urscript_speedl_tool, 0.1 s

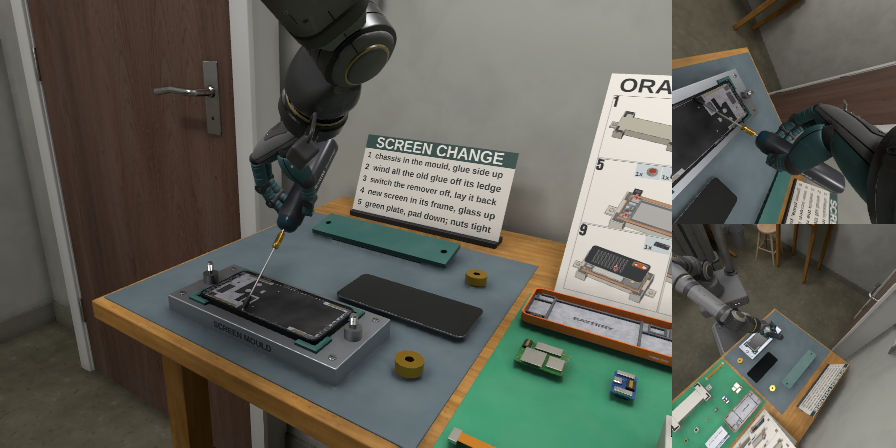R -45 167 518, 23 92 33, -83 0 56, 21, tips 12 22 104, 20 55 105, 5 55 105. Base. Camera 286, 1 34 94, 100 -2 0

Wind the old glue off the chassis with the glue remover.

speedl(in_tool([0.006, -0.004, -0.002, 0.00, 0.00, 0.00]), a=5)
rq_move(236)
set_thumb([0.000, 0.000, 0.000])
set_index([0.000, 0.000, 0.000])
set_middle([0.000, 0.000, 0.000])
set_base([0.000, 0.000, 0.00])
